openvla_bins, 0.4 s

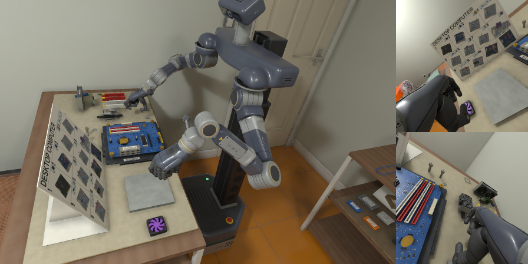R -339 -116 1337, -13 80 58, -99 -10 -10, 29, tips 15 16 107, 16 78 108, 6 43 75, -10 40 66, -21 39 59. L -112 147 828, -14 80 58, 93 -10 36, 10, tips 18 -29 107, 17 -64 108, 6 -44 74, -10 -40 66, -22 -39 59. Base. Camera 797, 14 -80 -58

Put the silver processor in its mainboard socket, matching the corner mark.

80 79 183 131 113 117 78 128 128 128 128 128 128 128 128 128 128 128 128 128 128 128 128 128 128 128 128 128 26 128 128 128 128 128 128 128 128 128 128 128 128 128 128 128 128 128 128
